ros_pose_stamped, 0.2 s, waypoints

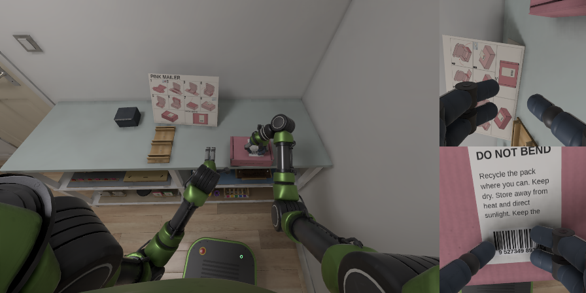R 594 -118 883, 8 2 -100, 9 -100 -1, 31, tips 0 -25 145, 12 24 147, -12 23 145. L 499 96 961, 94 8 -34, -34 -3 -94, 26, tips 0 22 146, 12 -21 147, -12 -21 146. Base. Head 7 54. Camera 102 9 1586, 58 7 -81, 12 -99 0
right_pose: {position: {x: 0.5941, y: -0.1178, z: 0.8827}, orientation: {x: -0.998, y: -0.047, z: -0.039, w: 0.006}}
right_gripper: {position: 0.0310}
right_thumb: {thumb_x: 0.0000, thumb_y: -0.0246, thumb_z: 0.1453}
right_index: {index_x: 0.0115, index_y: 0.0242, index_z: 0.1468}
right_middle: {middle_x: -0.0115, middle_y: 0.0228, middle_z: 0.1455}
left_pose: {position: {x: 0.4992, y: 0.0958, z: 0.9607}, orientation: {x: -0.603, y: 0.553, z: -0.389, w: 0.424}}
left_gripper: {position: 0.0256}
left_thumb: {thumb_x: 0.0000, thumb_y: 0.0220, thumb_z: 0.1458}
left_index: {index_x: 0.0115, index_y: -0.0207, index_z: 0.1467}
left_middle: {middle_x: -0.0115, middle_y: -0.0206, middle_z: 0.1461}
base: {forward: 0.0000, left: 0.0000, turn_left: 0.000}
head: {pan: 0.121, tilt: 0.948}

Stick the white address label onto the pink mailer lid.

right_pose: {position: {x: 0.6048, y: -0.1164, z: 0.8785}, orientation: {x: -0.998, y: -0.047, z: -0.040, w: 0.009}}
right_gripper: {position: 0.0325}
right_thumb: {thumb_x: 0.0000, thumb_y: -0.0252, thumb_z: 0.1459}
right_index: {index_x: 0.0115, index_y: 0.0241, index_z: 0.1467}
right_middle: {middle_x: -0.0115, middle_y: 0.0246, middle_z: 0.1468}
left_pose: {position: {x: 0.5004, y: 0.0960, z: 0.9598}, orientation: {x: -0.608, y: 0.551, z: -0.387, w: 0.421}}
left_thumb: {thumb_x: 0.0000, thumb_y: 0.0213, thumb_z: 0.1455}
left_index: {index_x: 0.0115, index_y: -0.0208, index_z: 0.1463}
left_middle: {middle_x: -0.0115, middle_y: -0.0207, middle_z: 0.1460}
base: {forward: 0.0003, left: -0.0006, turn_left: 0.000}
head: {pan: 0.118, tilt: 0.948}
